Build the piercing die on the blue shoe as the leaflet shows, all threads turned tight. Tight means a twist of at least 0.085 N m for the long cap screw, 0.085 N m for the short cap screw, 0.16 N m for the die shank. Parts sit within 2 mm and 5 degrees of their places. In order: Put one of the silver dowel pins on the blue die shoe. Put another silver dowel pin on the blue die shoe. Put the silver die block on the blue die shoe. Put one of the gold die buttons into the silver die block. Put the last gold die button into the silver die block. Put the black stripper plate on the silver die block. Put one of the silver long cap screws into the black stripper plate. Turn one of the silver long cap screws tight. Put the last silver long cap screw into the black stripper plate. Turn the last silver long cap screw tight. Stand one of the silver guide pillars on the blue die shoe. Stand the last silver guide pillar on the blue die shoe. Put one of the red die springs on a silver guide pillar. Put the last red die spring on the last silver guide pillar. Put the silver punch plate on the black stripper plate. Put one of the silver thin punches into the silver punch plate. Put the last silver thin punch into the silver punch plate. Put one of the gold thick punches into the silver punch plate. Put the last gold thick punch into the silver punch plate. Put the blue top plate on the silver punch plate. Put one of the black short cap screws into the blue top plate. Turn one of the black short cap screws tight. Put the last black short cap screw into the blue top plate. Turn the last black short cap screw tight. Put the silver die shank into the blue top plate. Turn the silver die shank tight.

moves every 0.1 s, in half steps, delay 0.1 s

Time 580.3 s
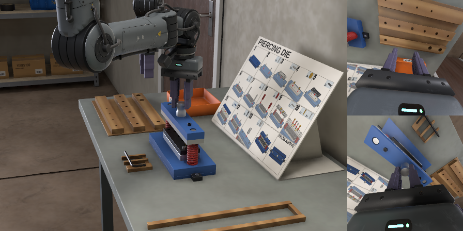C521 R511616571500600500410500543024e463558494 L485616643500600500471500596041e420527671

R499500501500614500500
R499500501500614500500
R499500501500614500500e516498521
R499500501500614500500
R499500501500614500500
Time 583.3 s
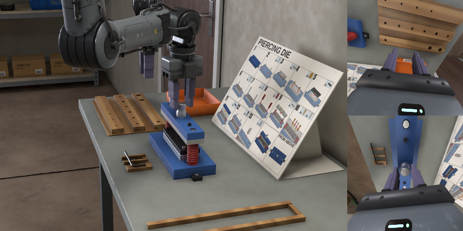C521 R511616571500600499582500558034e466558496 L485616643500600500471500596041e420527671

R500500500501388501500
R500500500500388500500
R500500500500388500500
R500500500500390500500
R499500501501390501500
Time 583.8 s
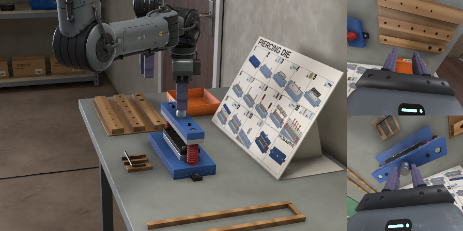C521 R511616571500600499488501599034e464558494 L485616643500600500471500596041e420527671

R500500500501388501500
R500500500500388500500
R500500500500388500500
R500500500500388500500
R500500500500390500500
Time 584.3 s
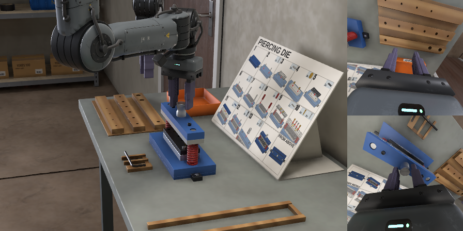C521 R511616571500600500407500538034e463558495 L485616643500600500471500596041e420527671

R500500500500390500500
R500500500500388500500
R500500500500388500500
R500500500499388501500
R500500500499388501500
